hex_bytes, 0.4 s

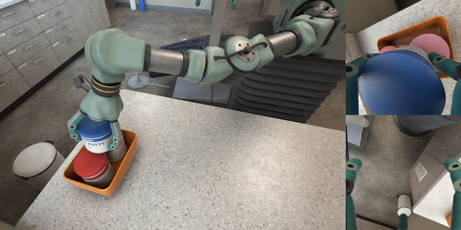R 179 234 845, 0 100 0, -29 0 -96, 142, tips 0 -82 147, 71 41 147, -71 41 147. L -205 392 279, -35 92 -17, 6 21 98, 81, tips 0 53 146, 40 -21 147, -41 -22 146. Camera 550, -1 74 67, 100 1 0

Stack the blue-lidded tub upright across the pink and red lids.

8047FF7FF8008008010008008008008008008008008008008037FF87C8008008018A2800800800800800800800800800
